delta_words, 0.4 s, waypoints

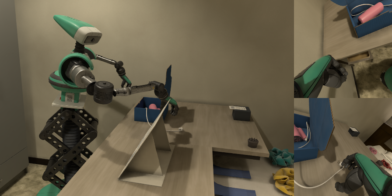R 140 538 1609, -6 99 15, 86 -2 50, 54, tips 15 12 124, 21 82 126, 4 81 126, -13 81 121, -27 84 111. L -168 562 2194, -30 95 -4, -94 -30 -14, 0, tips 13 -42 123, 22 -50 126, 4 -50 126, -12 -51 122, -27 -53 109. Base. Camera 1462, 1 27 96, 100 -3 0

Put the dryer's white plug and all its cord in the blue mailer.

R right 75 down 35 away 16 tipaway 1 tipleft 2 close 8t501501500i500499500m500500499r500500500l499499498 L right 0 tipaway 0t501499500i499502499m500501500 B500500500
